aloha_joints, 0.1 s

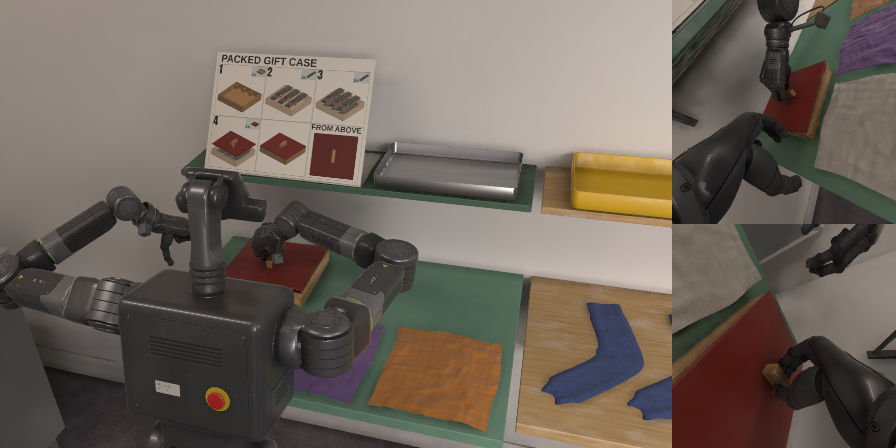R joints 96 12 -83 86 70 -51 -23, 582 116 830, 49 1 -87, -1 100 0, 13, tips 14 32 124, 24 60 125, 6 60 126, -10 43 56, -22 42 51. L joints 53 81 -24 123 96 -67 -8, 441 299 893, 9 -1 -100, -70 71 -7, 62, tips 15 -8 125, 24 -84 126, 6 -85 126, -10 -41 66, -21 -39 60. Torso joints 153. Base. Camera -766 -547 1788, 82 29 -50, 31 -95 -5
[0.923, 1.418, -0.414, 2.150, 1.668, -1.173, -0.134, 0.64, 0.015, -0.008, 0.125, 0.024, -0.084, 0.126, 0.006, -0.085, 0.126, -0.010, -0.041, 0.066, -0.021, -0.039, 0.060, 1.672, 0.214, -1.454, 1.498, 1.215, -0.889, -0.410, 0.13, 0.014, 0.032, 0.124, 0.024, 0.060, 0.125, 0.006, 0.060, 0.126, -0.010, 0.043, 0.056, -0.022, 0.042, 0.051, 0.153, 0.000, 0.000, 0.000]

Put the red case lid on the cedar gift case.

[0.924, 1.417, -0.414, 2.150, 1.667, -1.174, -0.134, 0.64, 0.015, -0.008, 0.125, 0.024, -0.085, 0.126, 0.006, -0.085, 0.126, -0.010, -0.041, 0.066, -0.021, -0.039, 0.060, 1.666, 0.212, -1.456, 1.496, 1.209, -0.885, -0.409, 0.00, 0.014, 0.052, 0.117, 0.022, 0.051, 0.122, 0.005, 0.050, 0.120, -0.010, 0.043, 0.056, -0.022, 0.042, 0.051, 0.153, 0.000, 0.000, 0.000]
